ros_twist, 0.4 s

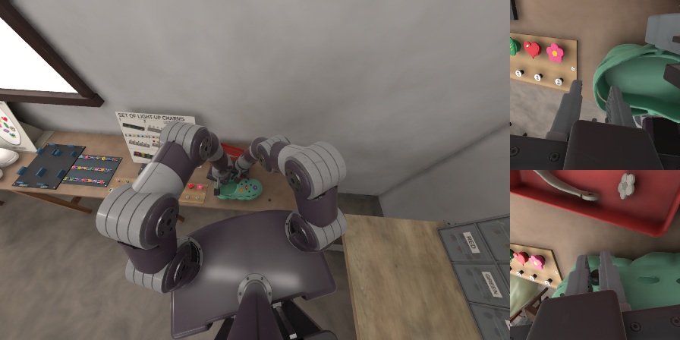R 441 13 69, 11 46 -88, -23 -85 -47, 14. L 393 91 127, 15 29 -95, -41 -85 -32, 30. Base. Head -13 61. Camera 7 -15 890, 47 -11 -87, -23 -97 0

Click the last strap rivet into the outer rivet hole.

right_twist: {linear: {x: 0.000, y: 0.000, z: 0.000}, angular: {x: 0.00, y: 0.00, z: 0.00}}
right_gripper: {position: 0.000}
left_twist: {linear: {x: 0.002, y: -0.008, z: -0.001}, angular: {x: -0.27, y: 0.05, z: -0.60}}
left_gripper: {position: 0.030}
cmd_vel: {linear: {x: 0.000, y: 0.000}, angular: {z: 0.000}}
head: {pan: 0.00, tilt: 0.00}
